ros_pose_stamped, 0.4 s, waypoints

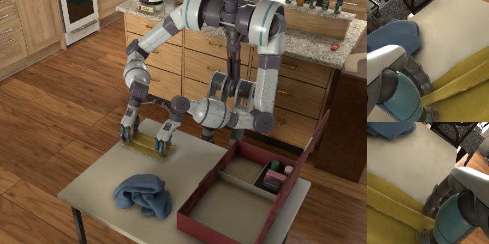R 561 -272 33, -1 0 -100, 100 -1 -1, 32, tips 22 32 153, 30 85 155, 5 84 154. L 558 -68 33, -1 1 -100, -100 0 1, 33, tips 22 -32 153, 30 -86 155, 6 -85 155. Base. Camera 1819 787 1360, -69 -41 -60, -52 86 1
right_pose: {position: {x: 0.5614, y: -0.2721, z: 0.0330}, orientation: {x: -0.711, y: -0.703, z: 0.002, w: 0.003}}
right_gripper: {position: 0.0323}
right_thumb: {thumb_x: 0.0218, thumb_y: 0.0318, thumb_z: 0.1533}
right_index: {index_x: 0.0300, index_y: 0.0852, index_z: 0.1551}
right_middle: {middle_x: 0.0055, middle_y: 0.0838, middle_z: 0.1544}
left_pose: {position: {x: 0.5580, y: -0.0675, z: 0.0329}, orientation: {x: -0.705, y: 0.709, z: 0.005, w: 0.000}}
left_gripper: {position: 0.0333}
left_thumb: {thumb_x: 0.0217, thumb_y: -0.0315, thumb_z: 0.1531}
left_index: {index_x: 0.0299, index_y: -0.0859, index_z: 0.1549}
left_middle: {middle_x: 0.0061, middle_y: -0.0847, middle_z: 0.1547}
base: {forward: 0.0000, left: 0.0000, turn_left: 0.000}

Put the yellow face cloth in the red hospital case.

right_pose: {position: {x: 0.5613, y: -0.2719, z: 0.0330}, orientation: {x: -0.711, y: -0.703, z: 0.002, w: 0.003}}
right_gripper: {position: 0.0326}
right_thumb: {thumb_x: 0.0218, thumb_y: 0.0317, thumb_z: 0.1535}
right_index: {index_x: 0.0301, index_y: 0.0840, index_z: 0.1542}
right_middle: {middle_x: 0.0054, middle_y: 0.0845, middle_z: 0.1539}
left_pose: {position: {x: 0.5583, y: -0.0675, z: 0.0329}, orientation: {x: -0.705, y: 0.709, z: 0.005, w: 0.000}}
left_gripper: {position: 0.0328}
left_thumb: {thumb_x: 0.0217, thumb_y: -0.0316, thumb_z: 0.1530}
left_index: {index_x: 0.0299, index_y: -0.0846, index_z: 0.1541}
left_middle: {middle_x: 0.0062, middle_y: -0.0848, middle_z: 0.1546}
base: {forward: -0.0001, left: 0.0001, turn_left: 0.000}
